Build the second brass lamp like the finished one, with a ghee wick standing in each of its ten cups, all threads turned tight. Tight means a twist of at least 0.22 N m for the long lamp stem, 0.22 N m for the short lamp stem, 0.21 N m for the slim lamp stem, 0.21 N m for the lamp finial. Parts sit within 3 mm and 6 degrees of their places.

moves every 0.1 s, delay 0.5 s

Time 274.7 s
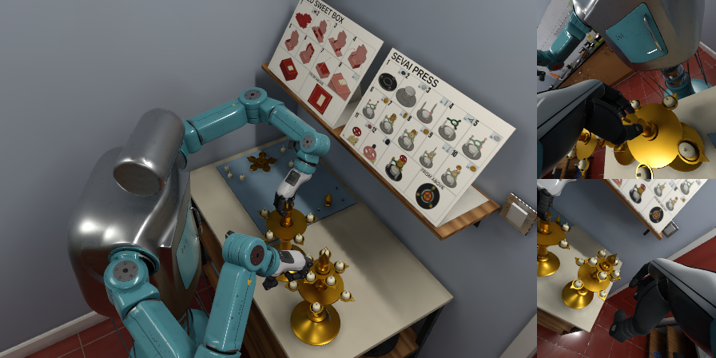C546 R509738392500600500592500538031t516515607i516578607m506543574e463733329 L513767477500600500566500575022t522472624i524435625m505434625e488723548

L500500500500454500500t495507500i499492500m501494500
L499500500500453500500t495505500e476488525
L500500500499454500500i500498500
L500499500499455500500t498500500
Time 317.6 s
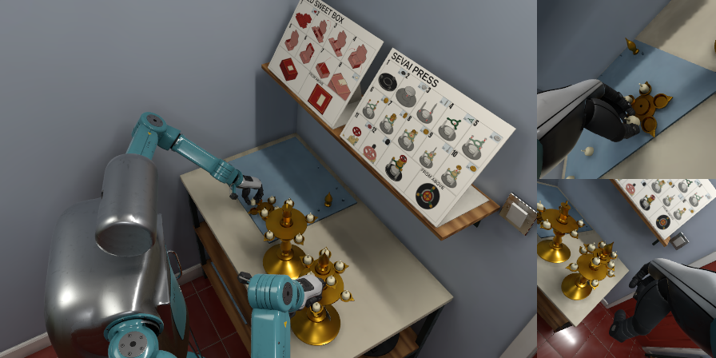C546 R517738375500600500578500563031t516515607i516578607m506543574e491733301 L484827535500600500412500453014t516468625i523438625m506440626e403741538

L500506501e505499500
L500512501t499494498i500502500
L500512500
L499510499t499495498m500504498
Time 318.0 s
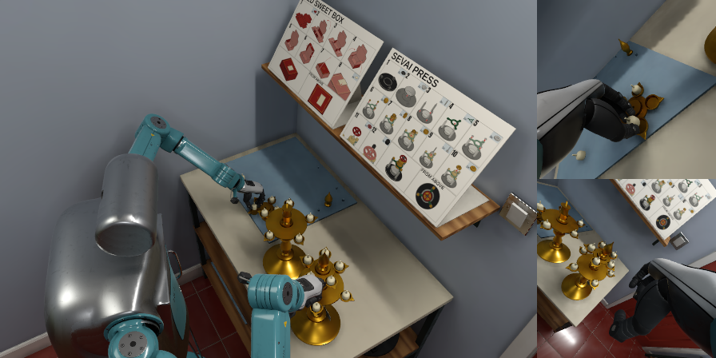C546 R517738375500600500578500563031t516515607i516578607m506543574e491733301 L485829534500600499411500454014t515468625i523438625m506440626e403741538

hold
L500501500t499495499i500501499
hold
hold
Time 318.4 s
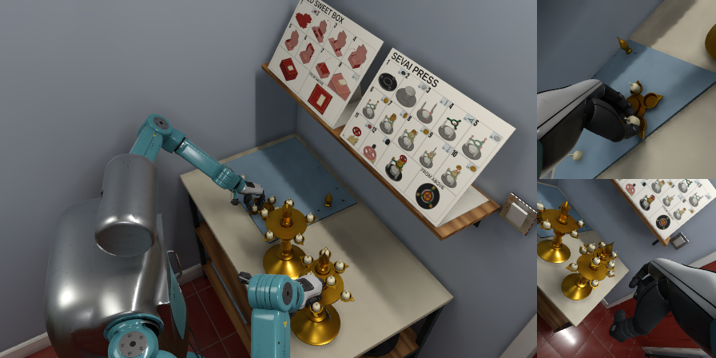C546 R517738375500600500578500563031t516515607i516578607m506543574e491733301 L485833534500600499411499454015t515469625i524438626m506440626e406742537

Lt500498499i500501500m500502499
L500500500t500500499i500500501m500501500
Lt500501500i500499500m500499500
L500497500t500501500i500498500m500498500
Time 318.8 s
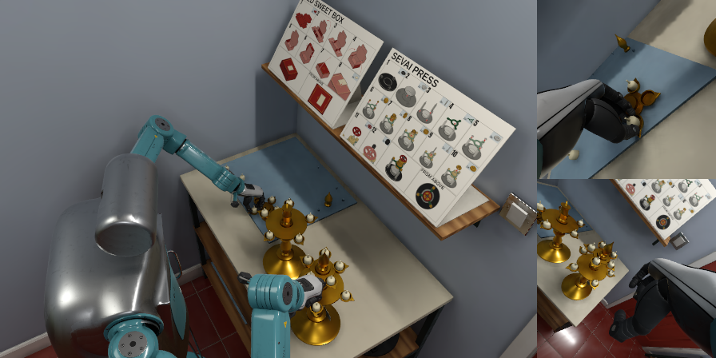C546 R517738375500600500578500563031t516515607i516578607m506543574e491733301 L485834534500600499411500454015t515469625i524438625m506440625e406742537

L500488500t500502500i500497500m500497500
L499479503t500503500i500497500m500497500
L493474515500495500500t500508500i500492500m500491500
L485476529500489500500t500508500i500492500m500490500
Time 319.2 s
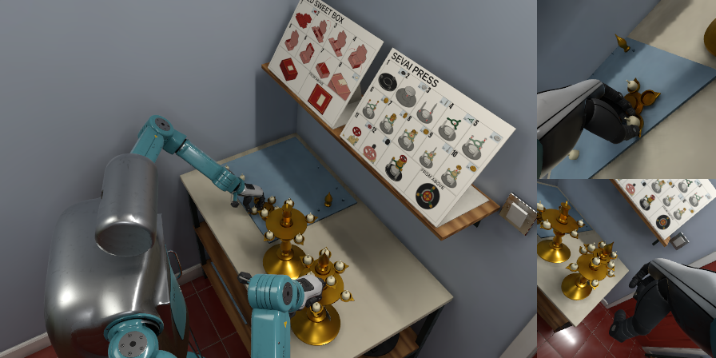C546 R517738375500600500578500563031t516515607i516578607m506543574e491733301 L485834534500600499411500454017t515470624i524438626m506439626e406742537

L479485540500484500500
L476495547500482500500t500502500
L476500549500482500500
L475502549501482500500
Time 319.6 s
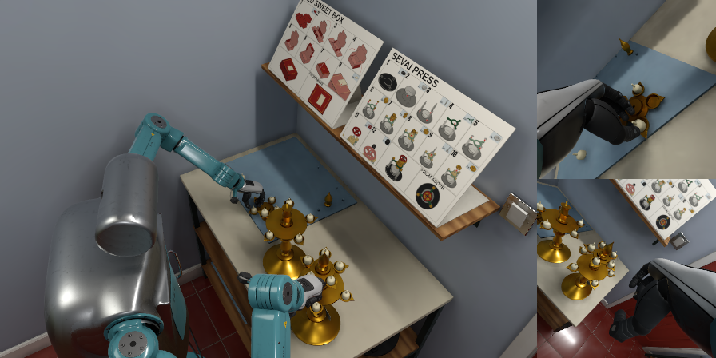C546 R517738375500600500578500563031t516515607i516578607m506543574e491733301 L483827537500600499413500451025t515474625i524433625m506434626e402739538

L475502549501482500500
L475501549500481500500
L475501549500481500500
L476501548501482501500
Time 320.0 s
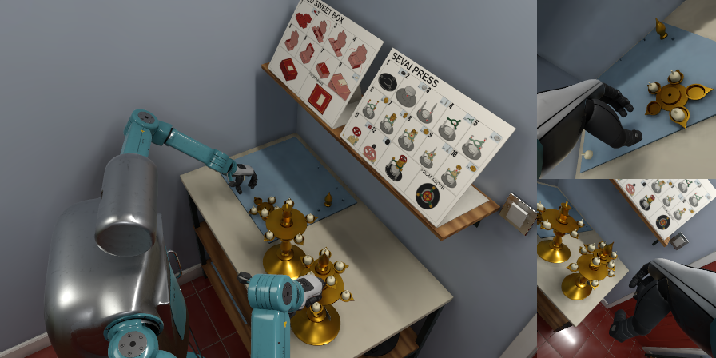C546 R517738375500600500578500563031t516515607i516578607m506543574e491733301 L474823556500600499427500431037t515479624i524427626m506427626e394736538

L478502543501484501500
L481501536501486500500
L487501527501490500500
L492500518500494500500
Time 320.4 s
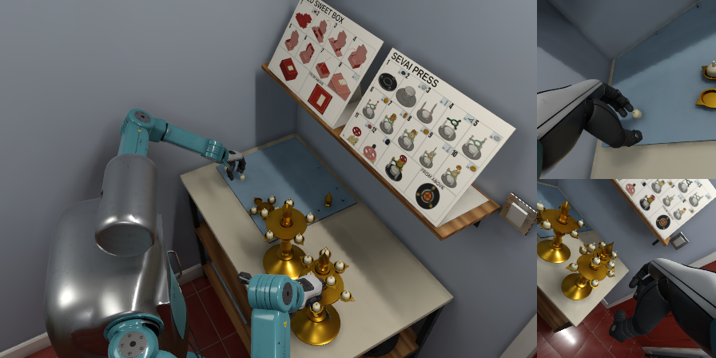C546 R517738375500600500578500563031t516515607i516578607m506543574e491733301 L463824577501600499449500414037t515479625i524427626m506427626e392735537

L496500509500497500500
hold
hold
hold
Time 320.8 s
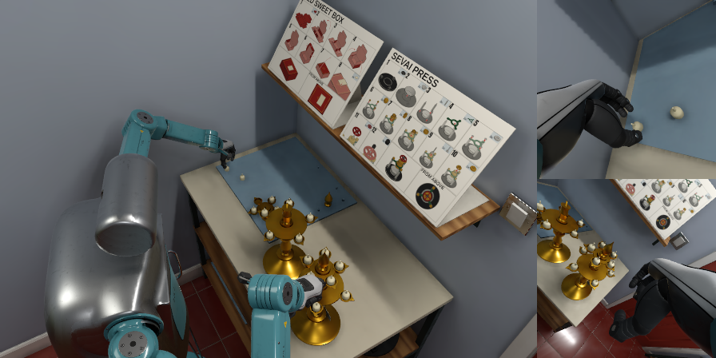C546 R517738375500600500578500563031t516515607i516578607m506543574e491733301 L455824592500600500467500406037t515479625i524427626m506427626e394737538

L500511499
L500522499
L500524499
L500520500
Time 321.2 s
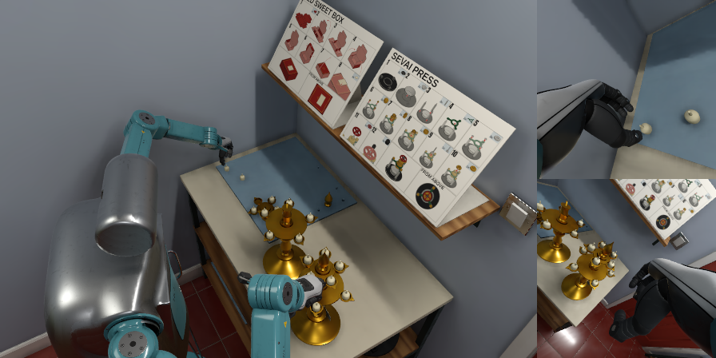C546 R517738375500600500578500563031t516515607i516578607m506543574e491733301 L454824595500600500470500405037t515479625i524427626m506427626e395737538

L500514500e510504500
L500509500
hold
L500502500
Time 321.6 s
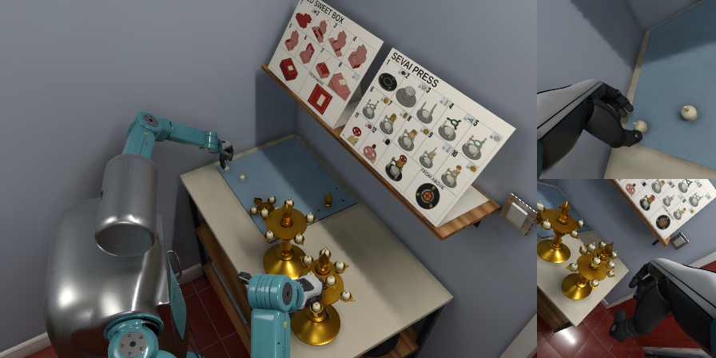C546 R517738375500600500578500563031t516515607i516578607m506543574e491733301 L454831594500600500470500405037t515479625i524427626m506427626e398740538

hold
L500500500
hold
Lt500494500i500506500m500506500
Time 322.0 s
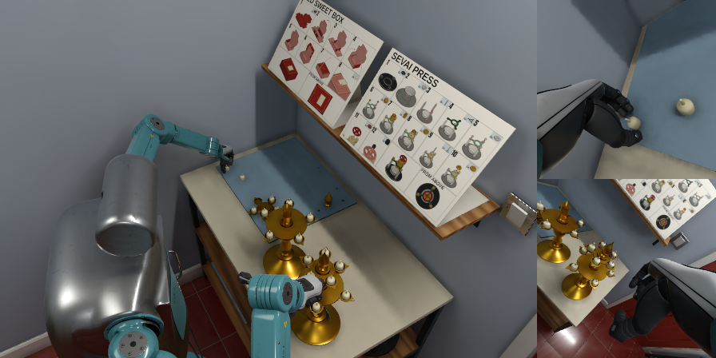C546 R517738375500600500578500563031t516515607i516578607m506543574e491733301 L454835594500600500470500405037t515479625i524427626m506427626e401741538

hold
Lt500494500i500506500m500506500
Lt500495500i500506500m500506500
Lt500495500i500506500m500506500
Lt500495500i500506500m500506500
Lt500495500i500506500m500506500
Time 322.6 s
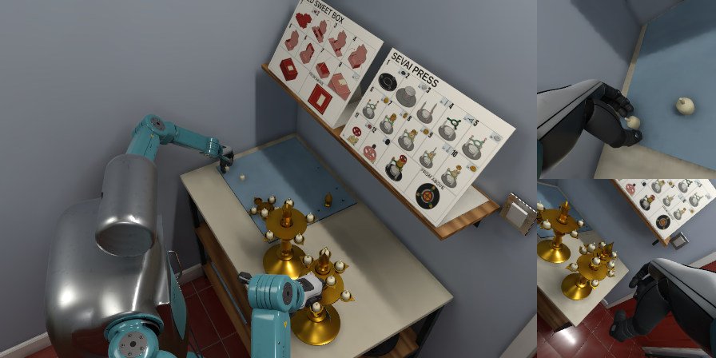C546 R517738375500600500578500563031t516515607i516578607m506543574e491733301 L454836594500600500470500405032t515477625i524430626m506430626e401741538

Lt500500499i500501500m500506500
Lt501496499i499503499m500502499
Lt501491497i499504498m500502497
L501494499m500501498
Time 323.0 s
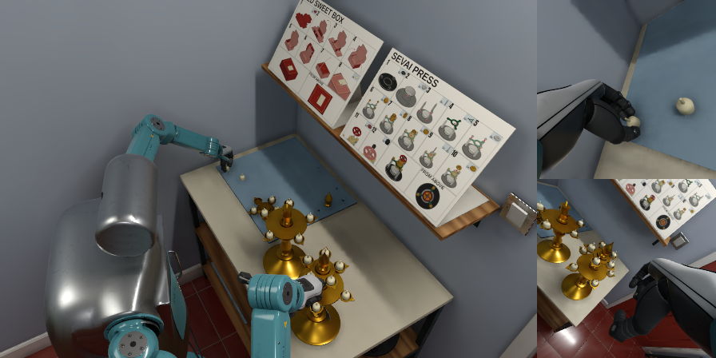C546 R517738375500600500578500563031t516515607i516578607m506543574e491733301 L454836595500600500470500405018t515470625i524438626m506437626e401741538

L502483497500501500500m500502499
L509477487500504500500m500503499
L520478473500508500500t501494499
L528484462500512500500
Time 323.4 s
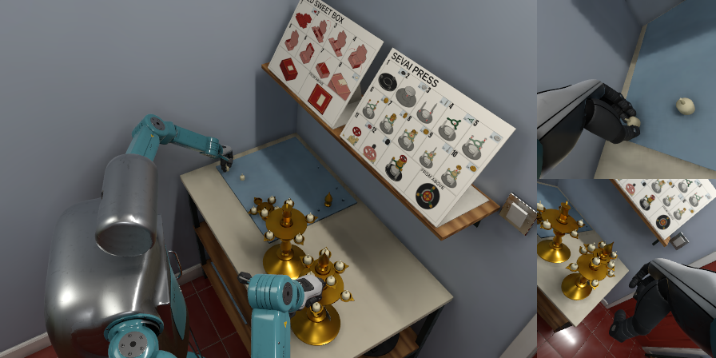C546 R517738375500600500578500563031t516515607i516578607m506543574e491733301 L454836595500600500470500405015t515471625i524440626m506440626e401741538

L532491457500514500500t501493499
L533497455499515500500t501492498m500504499
L533499454499515500500
L533500455500514500500
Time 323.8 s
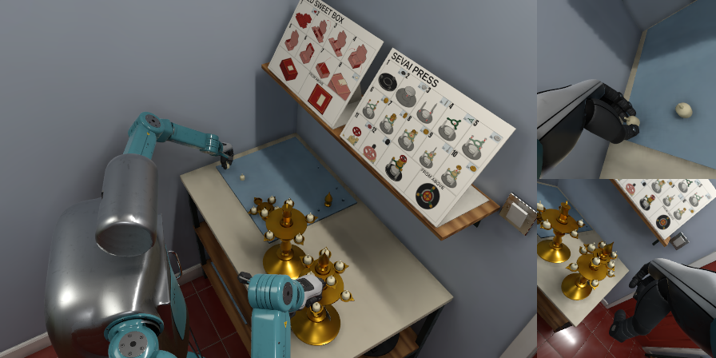C546 R517738375500600500578500563031t516515607i516578607m506543574e491733301 L457829591500600500466500406014t515469624i524440626m507439625e396738538

L533500455500514500500
L531502457499514500500
L528505462499512500500e519505499
L520508472499509500500e519503499
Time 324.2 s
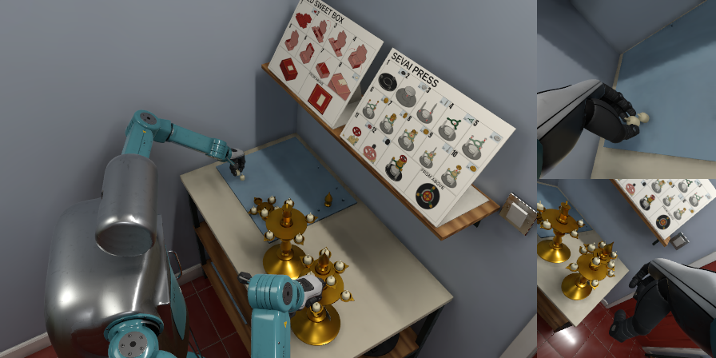C546 R517738375500600500578500563031t516515607i516578607m506543574e491733301 L471825572500600500447500415014t515469624i524440625m507440626e398738538

L512511484500505500500
L505510494500502500500
L501506498
hold
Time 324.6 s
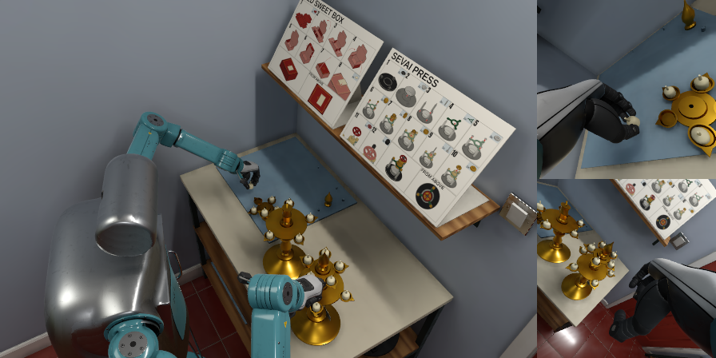C546 R517738375500600500578500563031t516515607i516578607m506543574e491733301 L484826554500600500431500427014t515469624i524440625m507440626e405740538

hold
hold
L500506501501500499500t501493498
L499512501t501494498i499503499m499503498
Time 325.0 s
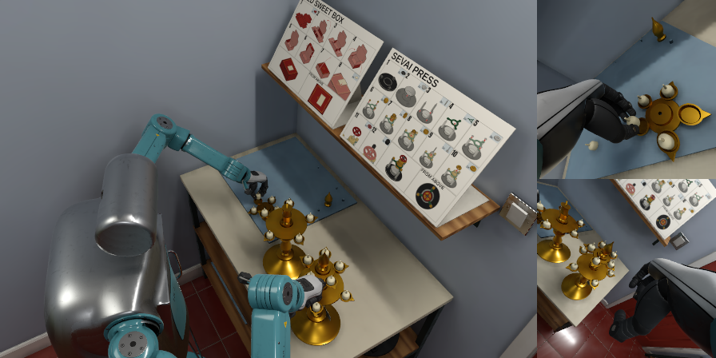C546 R517738375500600500578500563031t516515607i516578607m506543574e491733301 L489829547500600500426500432014t515469624i524440625m507440626e409741537

L499512500t501495499
L500508500m500502499
L500504500t501496499
L500502500i500502500
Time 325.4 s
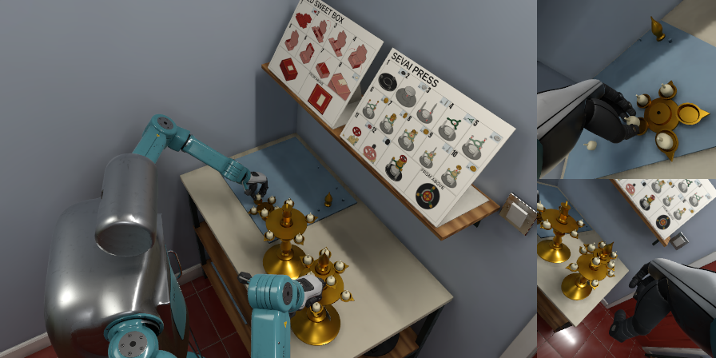C546 R517738375500600500578500563031t516515607i516578607m506543574e491733301 L488830547500600500426500432014t515469624i524440625m507440626e409742537

hold
hold
L500499500t500497499m500501499
Lt500499500i500501500m500501500
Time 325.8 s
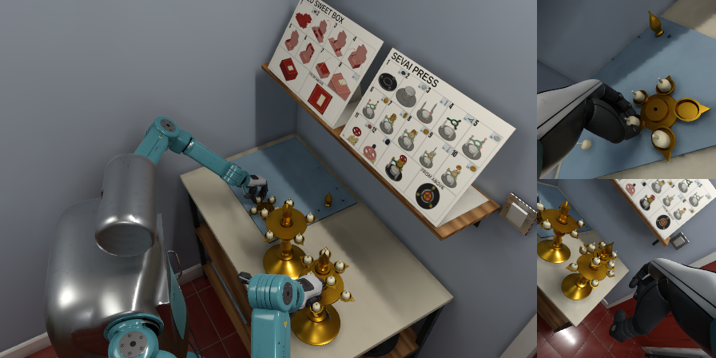C546 R517738375500600500578500563031t516515607i516578607m506543574e491733301 L488834548501600500427501432015t515469624i524440625m506440625e411743537

Lt500501500i500499500m500499500
L500498500t500501500i500498500m500499500
L500489500t500502500i500497500m500498500
L499478502t500503500i500497500m500497500
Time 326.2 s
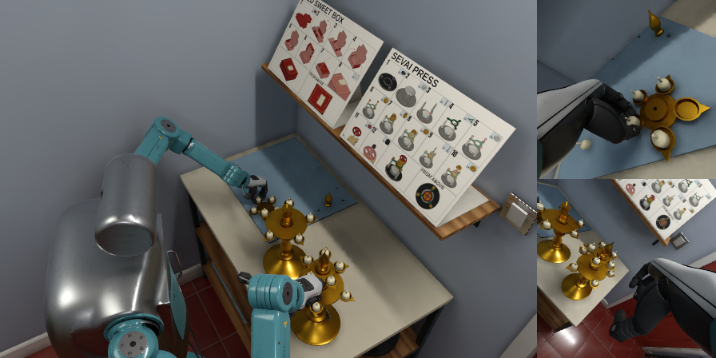C546 R517738375500600500578500563031t516515607i516578607m506543574e491733301 L488834548501600500426501432015t515470624i524439626m507440625e411743537

L495468510500502500500t500505500i500493500m500493500
L490465520500505500500t500509500i499490500m500490500
L484471531500508500500t500506500i499492499
L479481540500509501500
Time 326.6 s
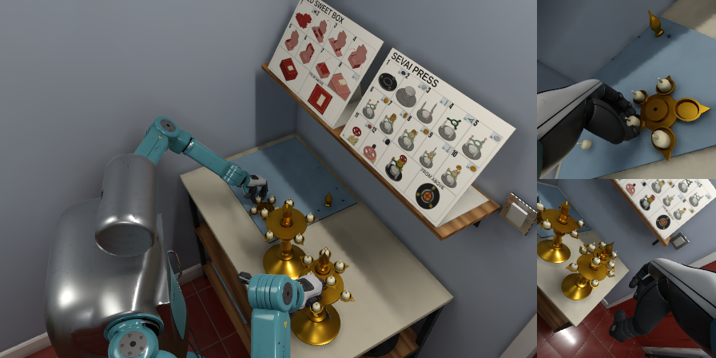C546 R517738375500600500578500563031t516515607i516578607m506543574e491733301 L488832547501600501426501432019t515471624i525437626m507438625e410743537

L477496544499510501500
L477507544499510500500
L480514539500509500500
L483515533501508500500
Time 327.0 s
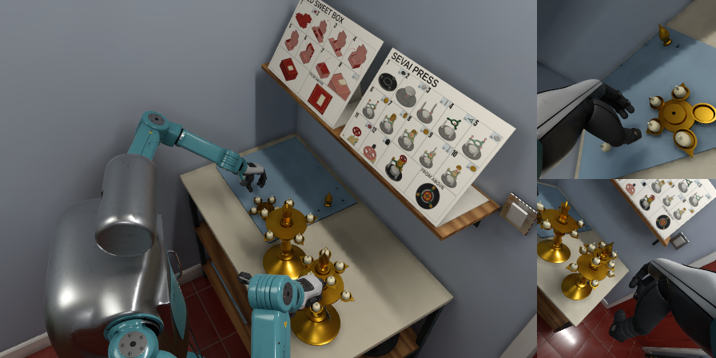C546 R517738375500600500578500563031t516515607i516578607m506543574e491733301 L484819555501600501422501437036t515479624i524428626m507429625e400737538

L489512524501506500500
L493508516
L497504507500501500500
L499502502500501500500
